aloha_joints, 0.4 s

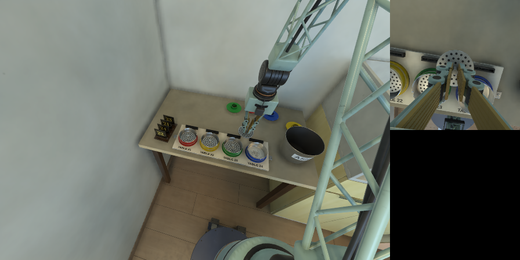R joints -8 34 126 2 18 4, 632 90 107, 2 2 -100, 4 -100 -2, 11. Torso joints 155. Base. Camera 53 230 758, 60 16 -79, 26 -97 0
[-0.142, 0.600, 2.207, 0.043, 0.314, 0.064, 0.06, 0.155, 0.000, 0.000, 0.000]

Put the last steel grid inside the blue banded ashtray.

[-0.047, 0.566, 2.362, -0.004, 0.217, 0.043, 0.00, 0.155, 0.000, 0.000, 0.000]
